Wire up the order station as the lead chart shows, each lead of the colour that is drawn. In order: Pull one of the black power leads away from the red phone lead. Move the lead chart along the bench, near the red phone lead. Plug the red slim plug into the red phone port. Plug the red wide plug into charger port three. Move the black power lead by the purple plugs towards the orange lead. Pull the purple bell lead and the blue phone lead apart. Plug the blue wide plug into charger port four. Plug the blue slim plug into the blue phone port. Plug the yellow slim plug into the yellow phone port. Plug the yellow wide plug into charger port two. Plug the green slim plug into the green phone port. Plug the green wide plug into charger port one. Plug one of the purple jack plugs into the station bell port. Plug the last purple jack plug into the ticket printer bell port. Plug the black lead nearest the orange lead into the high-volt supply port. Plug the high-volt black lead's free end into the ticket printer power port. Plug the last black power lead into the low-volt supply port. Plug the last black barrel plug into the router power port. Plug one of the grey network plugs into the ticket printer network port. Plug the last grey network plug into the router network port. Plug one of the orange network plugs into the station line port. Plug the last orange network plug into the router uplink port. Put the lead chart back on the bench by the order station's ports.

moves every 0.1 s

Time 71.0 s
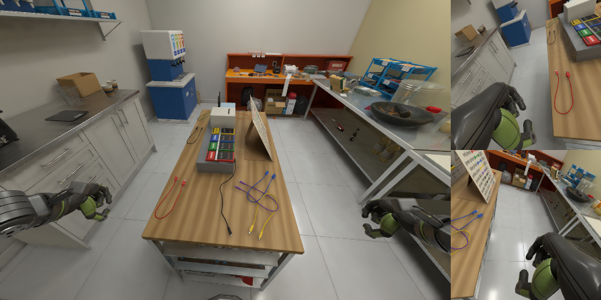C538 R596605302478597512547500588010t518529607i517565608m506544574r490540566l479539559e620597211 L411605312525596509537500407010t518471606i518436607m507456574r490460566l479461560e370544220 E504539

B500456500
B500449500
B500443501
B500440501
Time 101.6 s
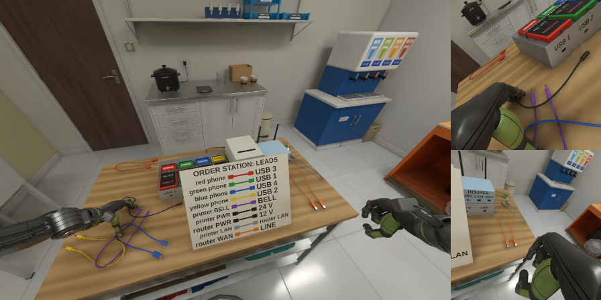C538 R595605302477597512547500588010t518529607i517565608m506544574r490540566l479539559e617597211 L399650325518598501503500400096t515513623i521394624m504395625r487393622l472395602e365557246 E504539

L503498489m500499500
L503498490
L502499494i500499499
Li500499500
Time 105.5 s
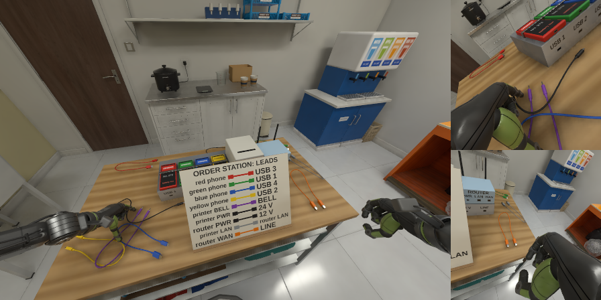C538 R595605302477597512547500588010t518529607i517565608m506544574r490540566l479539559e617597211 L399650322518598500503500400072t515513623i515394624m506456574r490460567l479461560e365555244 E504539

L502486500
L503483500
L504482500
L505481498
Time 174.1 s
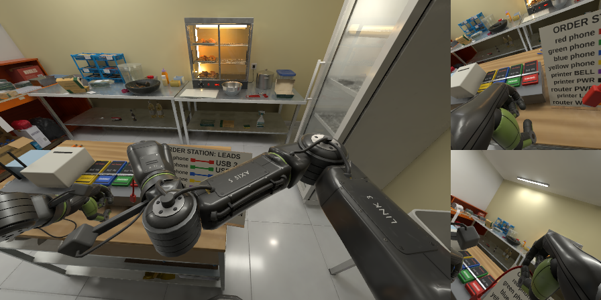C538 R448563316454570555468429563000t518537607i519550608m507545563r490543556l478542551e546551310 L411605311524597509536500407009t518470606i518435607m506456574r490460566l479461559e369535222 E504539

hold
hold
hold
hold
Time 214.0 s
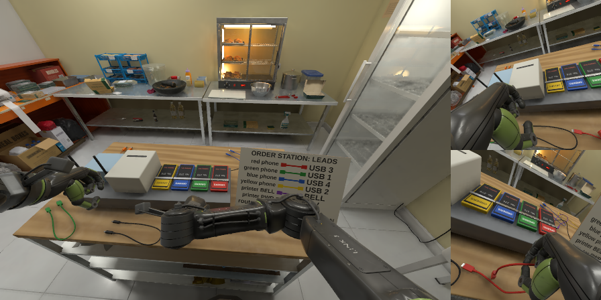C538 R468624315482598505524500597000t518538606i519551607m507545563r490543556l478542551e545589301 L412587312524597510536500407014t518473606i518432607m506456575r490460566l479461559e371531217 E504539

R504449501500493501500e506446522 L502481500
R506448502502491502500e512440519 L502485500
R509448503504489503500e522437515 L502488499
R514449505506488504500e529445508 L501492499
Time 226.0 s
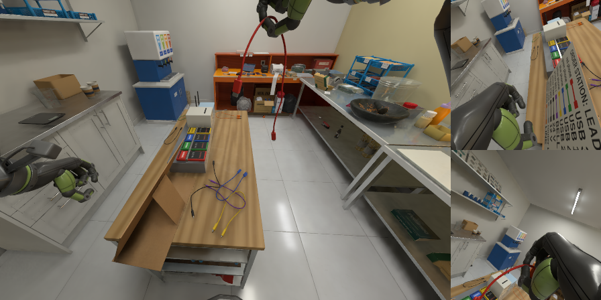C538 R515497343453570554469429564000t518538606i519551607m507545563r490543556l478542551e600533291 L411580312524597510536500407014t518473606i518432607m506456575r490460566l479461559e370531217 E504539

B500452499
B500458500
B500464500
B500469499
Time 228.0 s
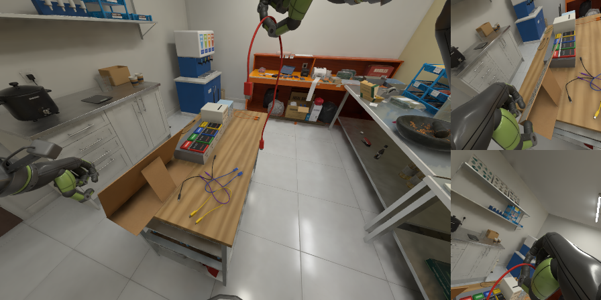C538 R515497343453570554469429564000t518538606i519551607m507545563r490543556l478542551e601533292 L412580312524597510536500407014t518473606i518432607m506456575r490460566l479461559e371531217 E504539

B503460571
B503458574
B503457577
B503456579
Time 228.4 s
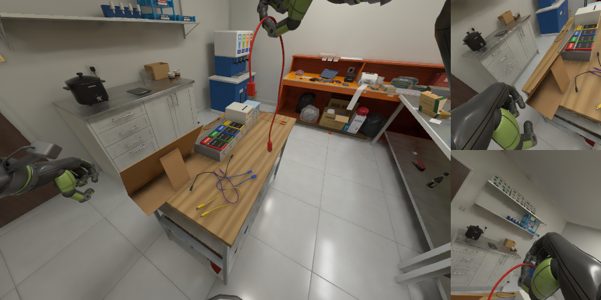C538 R515497343453570554469429564000t518538606i519551607m507545563r490543556l478542551e601533292 L412580312524597510536500407014t518473606i518432607m506456575r490460566l479461559e371531217 E504539

B504454582
B504454583
B504453585
B503452585
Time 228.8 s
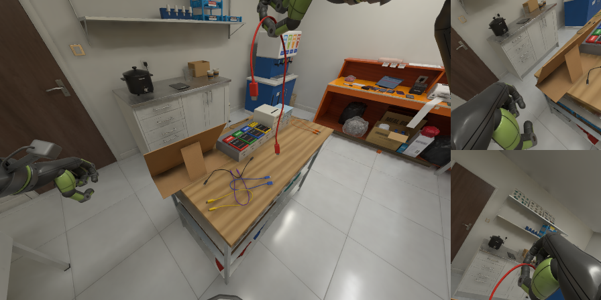C538 R515497343453570554469429564000t518538606i519551607m507545563r490543556l478542551e601533292 L412580312524597510536500407014t518473606i518432607m506456575r490460566l479461559e371531217 E504539

B503452584
B504454583
B504454582
B503455580
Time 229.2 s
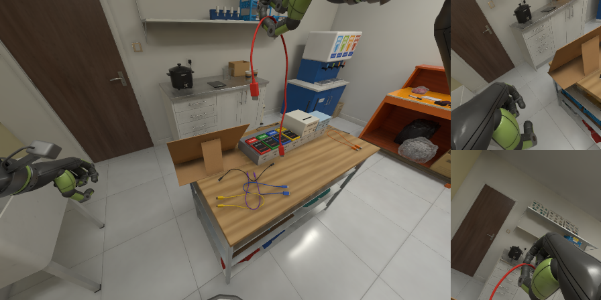C538 R515497343453570554469429564000t518538606i519551607m507545563r490543556l478542551e601533292 L412580312524597510536500407014t518473606i518432607m506456575r490460566l479461559e371531217 E504539

B503457578
B503459575
B503460571
B502462567
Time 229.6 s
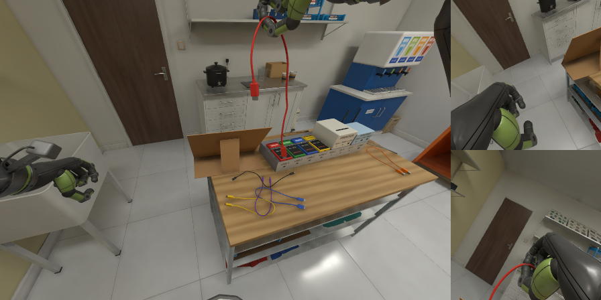C538 R515497343453570554469429564000t518538606i519551607m507545563r490543556l478542551e601533292 L412580312524597510536500407014t518473606i518432607m506456575r490460566l479461559e371531217 E504539

B502465562
B502468558
B502470553
B501473547
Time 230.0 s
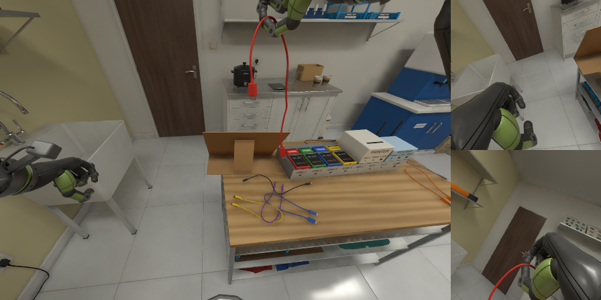C538 R515497343453570554469429564000t518538606i519551607m507545563r490543556l478542551e600533292 L412580312524597510536500407014t518473606i518432607m506456575r490460566l479461559e371531217 E504539

B501477541
B501481535
B500484529
B500487523
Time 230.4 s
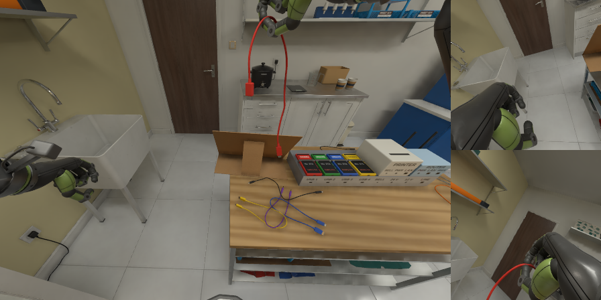C538 R515497343453570554469429564000t518538606i519551607m507545563r490543556l478542551e600533291 L411580312524597510536500407014t518473606i518432607m506456575r490460566l479461559e370531217 E504539

B500491516
B500495509
hold
B500497500
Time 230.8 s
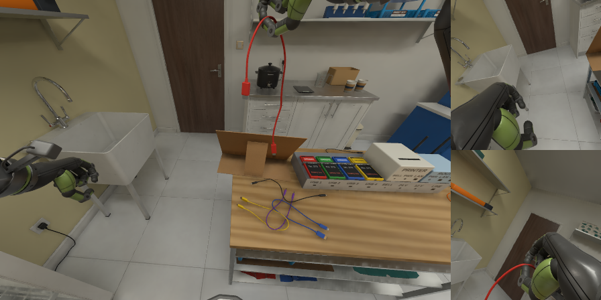C538 R515497343453570554469429564000t518538606i519551607m507545563r490543556l478542551e600533292 L411580312524597510536500407014t518473606i518432607m506456575r490460566l479461559e370531217 E504539

B499493501
B498487502
B497482503
B497478504
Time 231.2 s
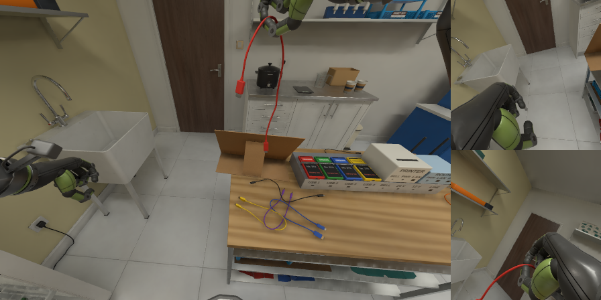C538 R515497342453570554469430564000t518538606i519551607m507545563r490543556l478542551e602533291 L412580312524597509536500407014t518473606i518432607m506456575r490460566l479461559e372531217 E504539

B496474506
B495470506
B495465507
B495461508
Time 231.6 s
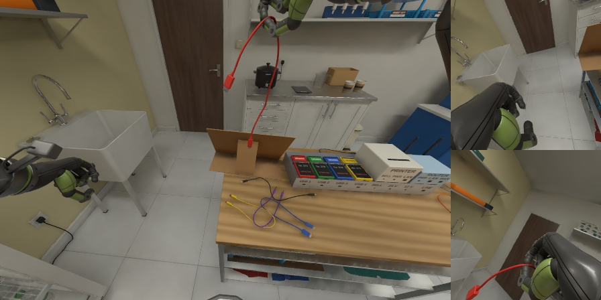C538 R515497343453570554469429564000t518538606i519551607m507545563r490543556l478542551e602533291 L412580312524597509536500407014t518473606i518432607m506456575r490460566l479461559e371531217 E504539

B494457509
B493454509
B493451510
B493447511
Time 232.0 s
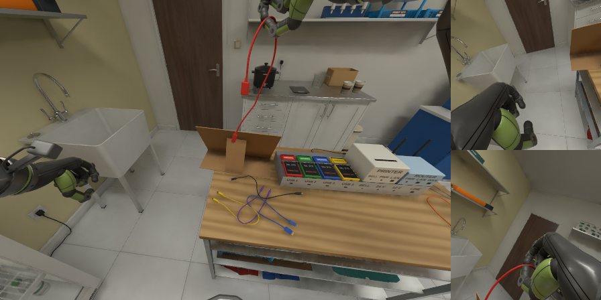C538 R515497343453570554469429564000t518538606i519551607m507545563r490543556l478542551e601533291 L412580312524597509536500407014t518473606i518432607m506456575r490460566l479461559e371531217 E504539

B492444511
B491441511
B491439512
B491437513
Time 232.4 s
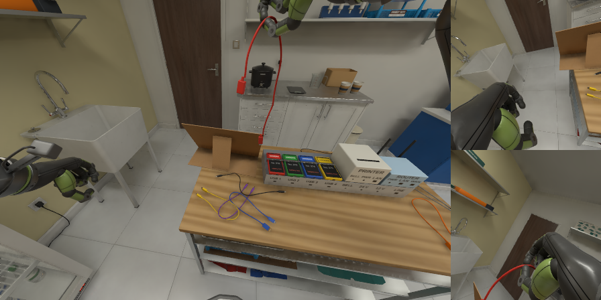C538 R515497343453570554469429564000t518538606i519551607m507545563r490543556l478542551e601533291 L412580312524597509536500407014t518473606i518432607m506456575r490460566l479461559e371531217 E504539

B491434513
B491432513
B491431514
B490431514
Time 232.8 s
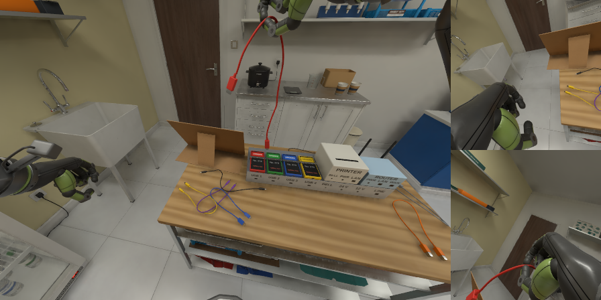C538 R515497343453570554469429564000t518538606i519551607m507545563r490543556l478542551e601533291 L412580312524597510536500407014t518473606i518432607m506456575r490460566l479461559e371531217 E504539

B490430514
B490429514
B490429515
B490429514
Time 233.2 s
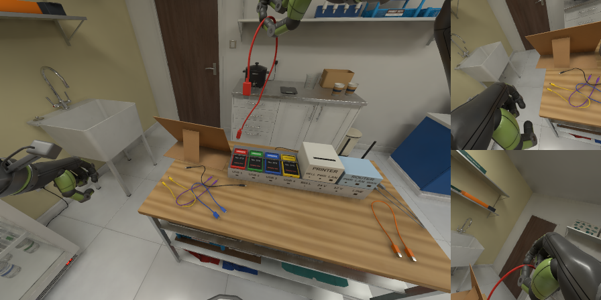C538 R515497343453570554469429564000t518538606i519551607m507545563r490543556l478542551e601533292 L412580312524597510536500407014t518473606i518432607m506456575r490460566l479461559e371531217 E504539

B491429514
B491430514
B491432514
B490432514
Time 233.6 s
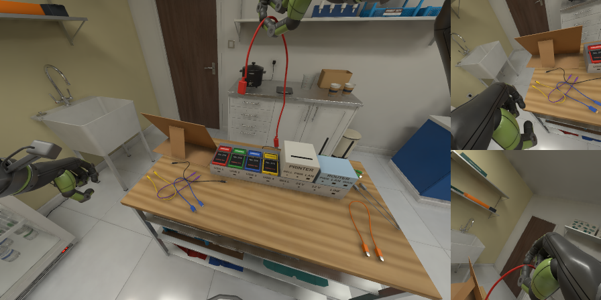C538 R515497343453570554469429564000t518538606i519551607m507545563r490543556l478542551e600533292 L412580312524597510536500407014t518473606i518432607m506456575r490460566l479461559e370531217 E504539

B490434513
B491436513
B492438512
B492440512
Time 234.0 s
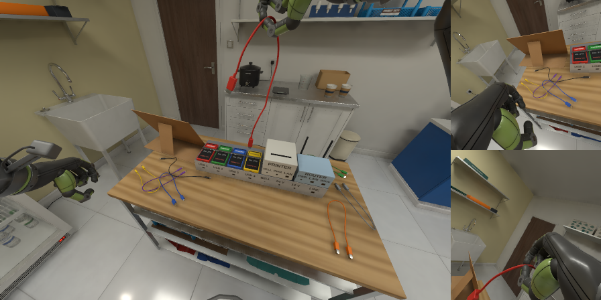C538 R515497343453570554469429564000t518538606i519551607m507545563r490543556l478542551e600533292 L412580312524597510536500407014t518473606i518432607m506456575r490460566l479461559e370531217 E504539

B492443511
B492446511
B493449510
B493453510
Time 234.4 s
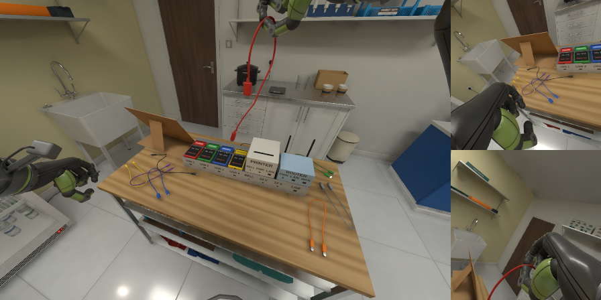C538 R515497343453570554469429564000t518538606i519551607m507545563r490543556l478542551e600533292 L411580312524597510536500407014t518473606i518432607m506456575r490460566l479461559e370531217 E504539

B494457509
B494461508
B495465507
B495468506
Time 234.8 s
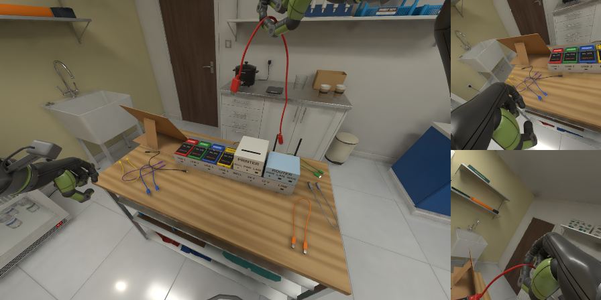C538 R515497343453570554469429564000t518538606i519551607m507545563r490543556l478542551e600533292 L411580312524597510536500407014t518473606i518432607m506456575r490460566l479461559e370531217 E504539

B496472505
B497477505
B498482504
B498486503
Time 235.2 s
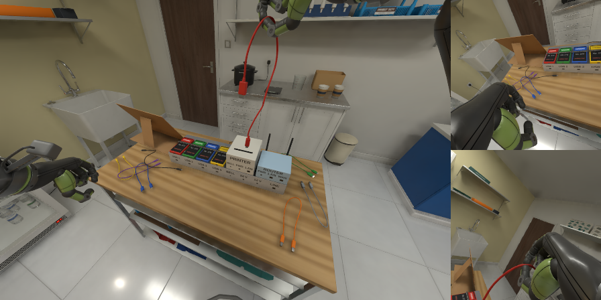C538 R515497343453569554469429564000t518538606i519551607m507545563r490543556l478542551e600533292 L411580312524597510536500407014t518473606i518432607m506456575r490460566l479461559e370531217 E504539

B498491502
B499496501
hold
hold
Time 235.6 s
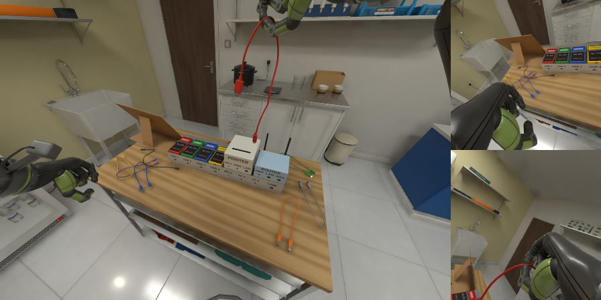C538 R515497343453570554469429564000t518538606i519551607m507545563r490543556l478542551e600533292 L411580312524597510536500407014t518473606i518432607m506456575r490460566l479461559e370531217 E504539

hold
L501499499
hold
hold
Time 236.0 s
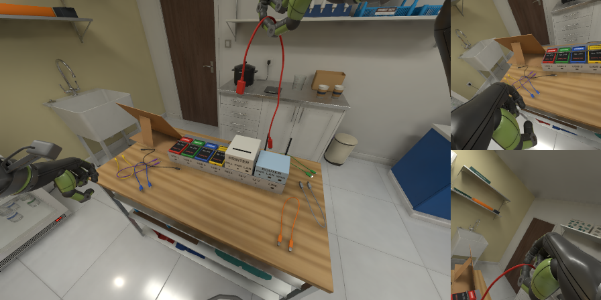C538 R515497343453570554469429564000t518538606i519551607m507545563r490543556l478542551e601533291 L412580312524597509536500407014t518473606i518432607m506456575r490460566l479461559e371531217 E504539

hold
hold
hold
hold
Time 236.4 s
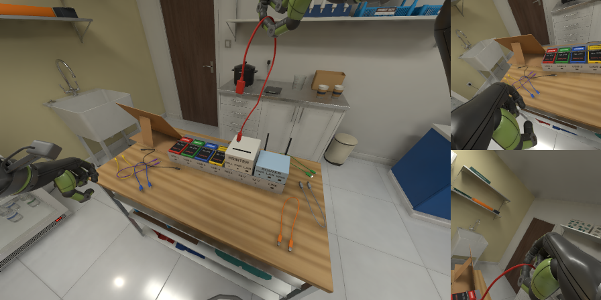C538 R515497343453570554469429564000t518538606i519551607m507545563r490543556l478542551e601533291 L412580312524597509536500407014t518473606i518432607m506456575r490460566l479461559e371531217 E504539

hold
hold
hold
hold
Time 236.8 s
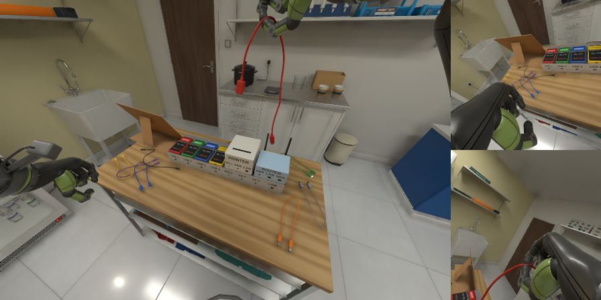C538 R515497343453570554469429564000t518538606i519551607m507545563r490543556l478542551e601533291 L412580312524597509536500407014t518473606i518432607m506456575r490460566l479461559e371531217 E504539

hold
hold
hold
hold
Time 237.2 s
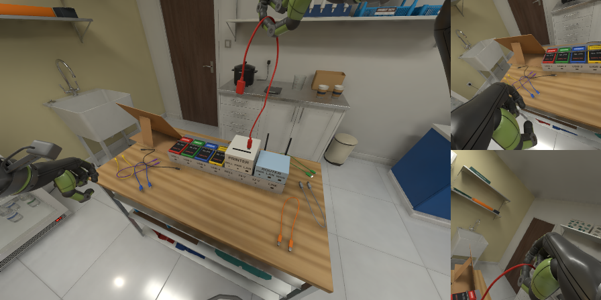C538 R515497343453570554469429564000t518538606i519551607m507545563r490543556l478542551e601533291 L412580312524597509536500407014t518473606i518432607m506456575r490460566l479461559e371531217 E504539

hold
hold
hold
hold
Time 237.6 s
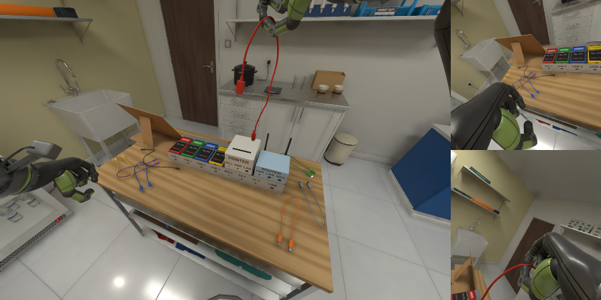C538 R515497343453570554469429564000t518538606i519551607m507545563r490543556l478542551e601533291 L412580312524597509536500407014t518473606i518432607m506456575r490460566l479461559e371531217 E504539

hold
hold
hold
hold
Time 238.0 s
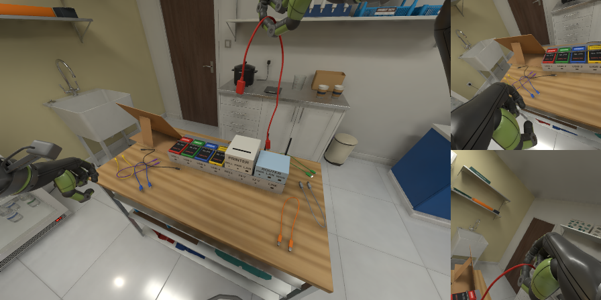C538 R515497343453570554469429564000t518538606i519551607m507545563r490543556l478542551e601533291 L412580312524597509536500407014t518473606i518432607m506456575r490460566l479461559e371531217 E504539

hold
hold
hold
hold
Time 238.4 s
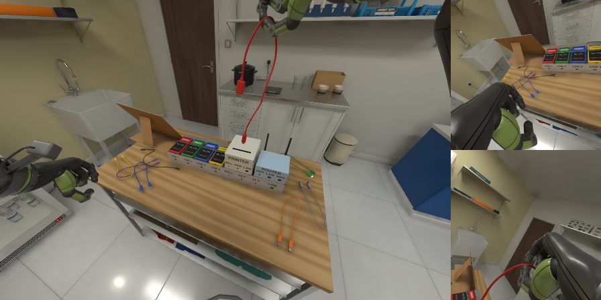C538 R515497343453570554469429564000t518538606i519551607m507545563r490543556l478542551e601533291 L412580312524597509536500407014t518473606i518432607m506456575r490460566l479461559e371531217 E504539

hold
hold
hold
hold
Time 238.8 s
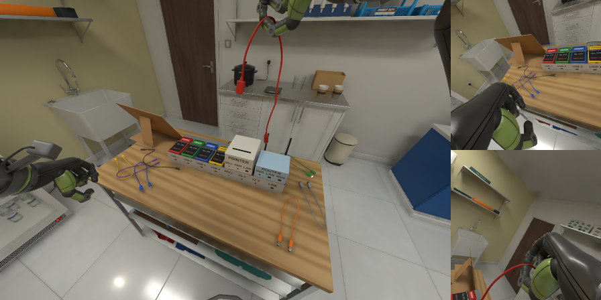C538 R515497343453570554469429564000t518538606i519551607m507545563r490543556l478542551e601533291 L412580312524597509536500407014t518473606i518432607m506456575r490460566l479461559e371531217 E504539

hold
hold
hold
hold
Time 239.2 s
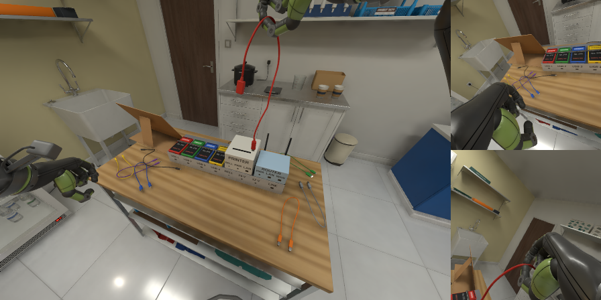C538 R515497343453570554469429564000t518538606i519551607m507545563r490543556l478542551e601533291 L412580312524597509536500407014t518473606i518432607m506456575r490460566l479461559e371531217 E504539

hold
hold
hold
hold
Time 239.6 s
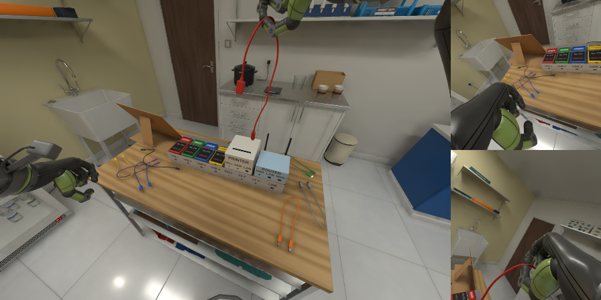C538 R515497343453570554469429564000t518538606i519551607m507545563r490543556l478542551e601533291 L412580312524597509536500407014t518473606i518432607m506456575r490460566l479461559e371531217 E504539

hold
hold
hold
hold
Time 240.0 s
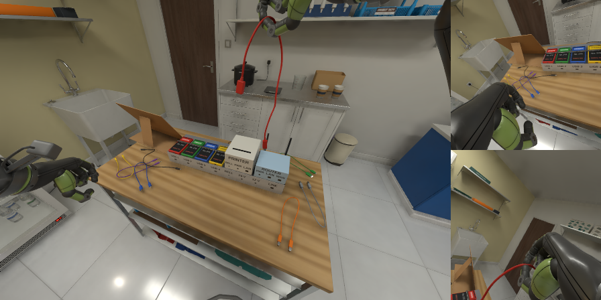C538 R515497343453570554469429564000t518538606i519551607m507545563r490543556l478542551e601533291 L412580312524597509536500407014t518473606i518432607m506456575r490460566l479461559e371531217 E504539

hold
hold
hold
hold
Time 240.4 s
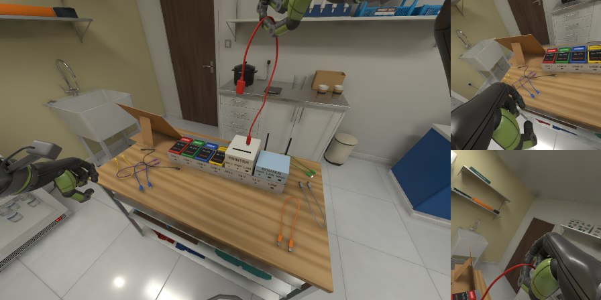C538 R515497343453570554469429564000t518538606i519551607m507545563r490543556l478542551e601533291 L412580312524597509536500407014t518473606i518432607m506456575r490460566l479461559e371531217 E504539

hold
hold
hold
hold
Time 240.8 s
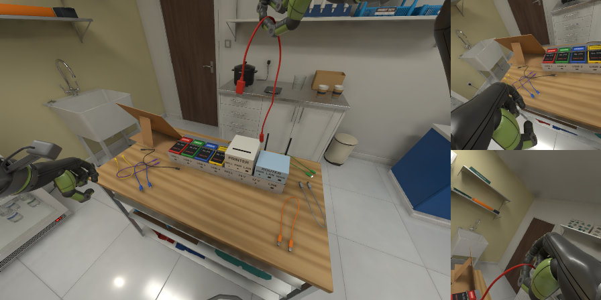C538 R515497343453570554469429564000t518538606i519551607m507545563r490543556l478542551e601533291 L412580312524597509536500407014t518473606i518432607m506456575r490460566l479461559e371531217 E504539

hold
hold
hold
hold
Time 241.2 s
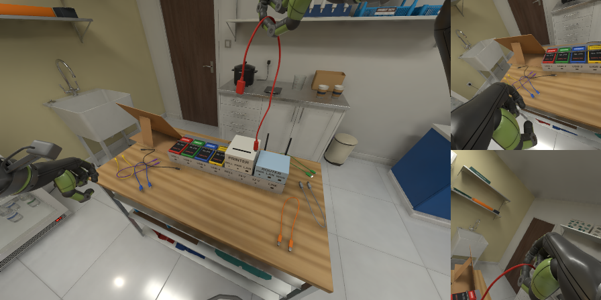C538 R515497343453570554469429564000t518538606i519551607m507545563r490543556l478542551e601533291 L412580312524597509536500407014t518473606i518432607m506456575r490460566l479461559e371531217 E504539

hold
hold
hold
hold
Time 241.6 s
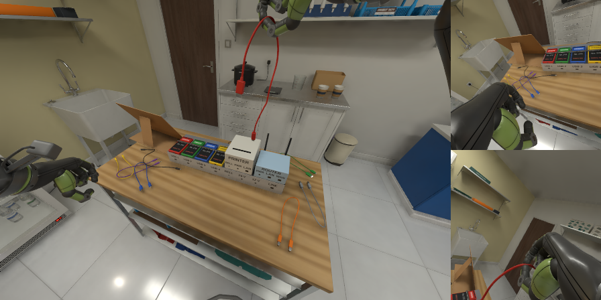C538 R515497343453570554469429564000t518538606i519551607m507545563r490543556l478542551e601533291 L412580312524597509536500407014t518473606i518432607m506456575r490460566l479461559e371531217 E504539

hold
R495505500 L503502504503503503500t499502500i499499500
R489512502499501500500 L504507509506507507500
R482519505498502500500 L505512515508511512500
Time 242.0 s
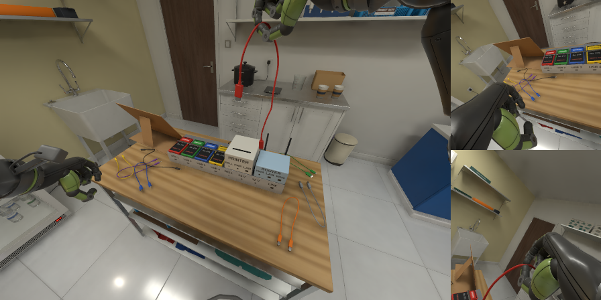C538 R512500343453570554469430564000t518538606i519551607m507545563r490543556l478542551e599534293 L412582314520597512531506405015t517475606i517431607m506456575r490460566l479461559e370532219 E504539

R477524506 L507515519510514515500
R473527506499502500500 L508518520511515516500
R472529507499502500500 L510519520512517517500
R471530507499502499500 L513519519512518517500
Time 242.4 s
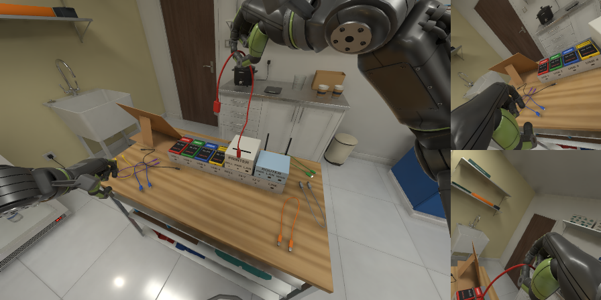C538 R501512347455571554471431566000t518538606i519551607m507545563r490543556l478542551e593537298 L414590323501597525505525403016t517475606i517431608m506456575r490460566l479461559e367538228 E504539

R471531506 L514520518512518517500
R470530506499501500500 L515520517512518517500
R470530507 L516520515511518518500
R471531507e478514511 L518521513510519518500
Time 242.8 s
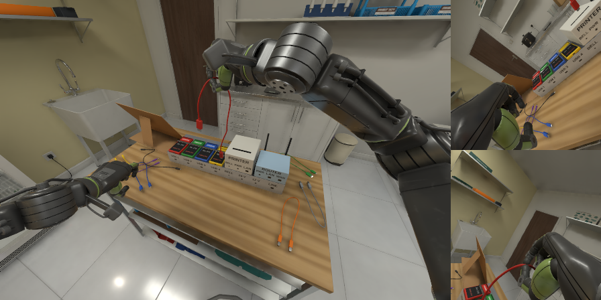C538 R487526350456572553471433568000t518538606i519551607m507545563r490543556l478542551e584543304 L420599332485589543471538412016t517475606i517431608m506456575r490460566l479461559e365547238 E504539

R471531507e477514510 L519521512510519517500
R471531507501500499500e478515509 L520521510510520516500
R471531507501499499500 L520522508510520516500
R471531507501499500500 L521523506510520516500
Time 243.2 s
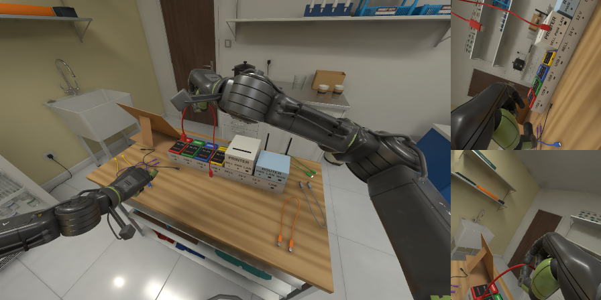C538 R474540353457573554470432567000t518538606i519551607m507545563r490543556l478542551e574549307 L428608338479577560438537431016t517475606i517431608m506456575r490460566l479461559e366556246 E504539

R471530507502499501500 L522522506509520516500
R471530506502498501500 L523523504509520516500
R473529506 L523523503509520516500
R476526506502498501500 L524523501509521515500
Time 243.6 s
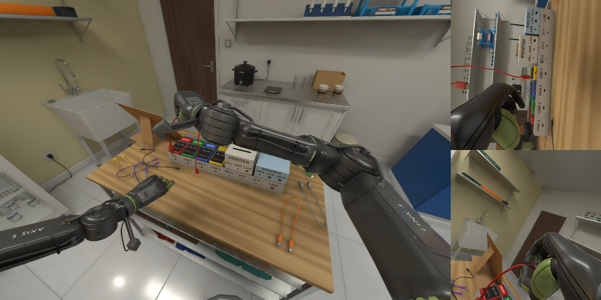C538 R461553357455571554469431565000t518538606i519551607m507545563r490543556l478542551e564559309 L438618341483563576413526458016t517475606i517431608m506456575r490460566l479461559e368566252 E504539

R479522505e484515500 L524523499509522514500
R485516503501499501500e487508500 L524523498509521514500
R490510501501499501500 L524523499509521514500
R496505500 L522520504508519512500
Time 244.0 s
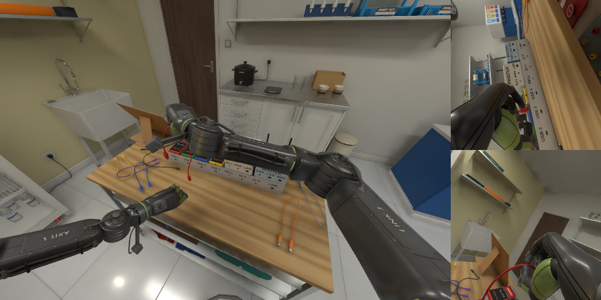C538 R453562359453570554468429563000t518538606i519551607m507545563r490543556l478542551e558564309 L449629341497549587401509491016t517475606i517431608m506456575r490460566l479461559e371575256 E504539

R500500499 L517515510506515510500
L511508515504508506500
L505501515
L502498509
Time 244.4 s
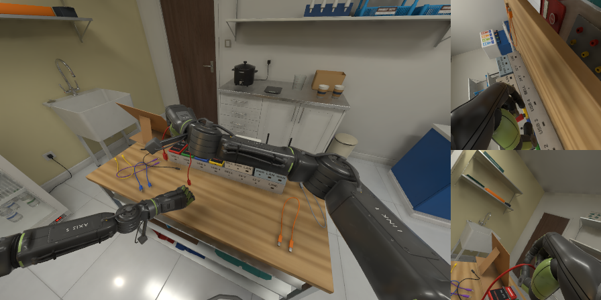C538 R453562359453570554468429563000t518538606i519551607m507545563r490543556l478542551e558564309 L454633347505543590400499505016t517475606i517431608m506456575r490460566l479461559e374579262 E504539

hold
hold
hold
hold
